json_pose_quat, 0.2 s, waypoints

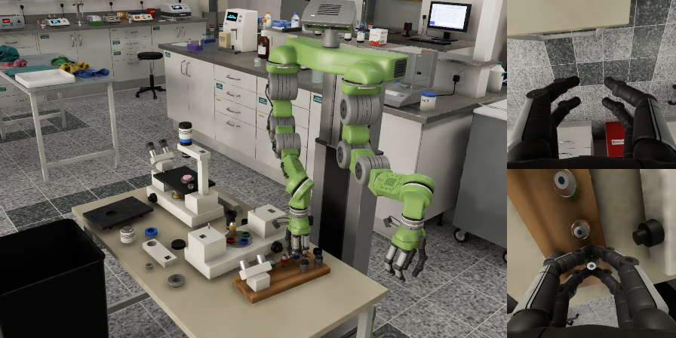R 359 218 58, 0 0 -100, -35 -94 0, 0, tips 19 -4 145, 18 5 146, -18 4 146, -18 -5 146. L 313 605 177, 0 0 -100, -99 10 0, 35, tips 18 25 147, 18 -25 147, -18 -25 147, -18 25 147. Base. Camera 1370 1241 976, -57 -72 -39, -79 62 2
{"right": {"position": [0.359, 0.218, 0.058], "rotation": [0.002, -0.984, 0.178, 0.000], "gripper": 0.000, "thumb": [0.019, -0.004, 0.145], "index": [0.018, 0.005, 0.146], "middle": [-0.018, 0.004, 0.146], "ring": [-0.018, -0.005, 0.146]}, "left": {"position": [0.313, 0.605, 0.177], "rotation": [0.001, -0.670, 0.743, -0.001], "gripper": 0.035, "thumb": [0.018, 0.025, 0.147], "index": [0.018, -0.025, 0.147], "middle": [-0.018, -0.025, 0.147], "ring": [-0.018, 0.025, 0.147]}, "base": [0.000, 0.000, 0.000]}

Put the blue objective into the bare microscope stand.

{"right": {"position": [0.359, 0.218, 0.069], "rotation": [0.001, -0.985, 0.174, 0.000], "thumb": [0.019, 0.027, 0.123], "index": [0.018, -0.039, 0.109], "middle": [-0.018, -0.040, 0.108], "ring": [-0.018, 0.040, 0.108]}, "left": {"position": [0.312, 0.605, 0.177], "thumb": [0.018, 0.025, 0.146], "index": [0.018, -0.025, 0.146], "middle": [-0.018, -0.025, 0.146], "ring": [-0.018, 0.025, 0.146]}}
